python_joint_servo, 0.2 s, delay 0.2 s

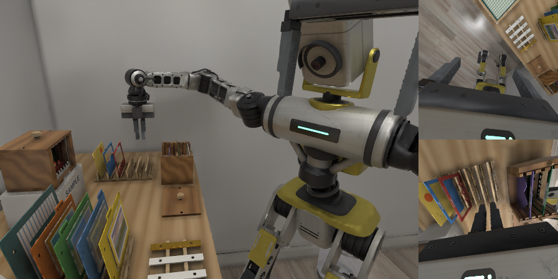R joints 56 107 -51 98 -79 94 -62, 279 -556 157, -1 1 -100, -84 55 1, 10. L joints 156 21 -125 78 -32 102 -136, 382 130 415, 0 0 -100, 0 -100 0, 110. Torso joints 338. Base. Camera 656 228 448, -64 -69 -33, -74 67 4
right.servo_j([0.970, 1.873, -0.899, 1.713, -1.380, 1.646, -1.083])
right.gripper.move(0.010)
left.servo_j([2.728, 0.370, -2.178, 1.368, -0.561, 1.784, -2.376])
left.gripper.move(0.110)
torso.move(0.338)
base.move(0.000, 0.000, 0.000)

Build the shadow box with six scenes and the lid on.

right.servo_j([0.937, 1.616, -0.757, 1.373, -1.580, 1.753, -1.220])
left.servo_j([2.729, 0.371, -2.179, 1.369, -0.561, 1.785, -2.376])
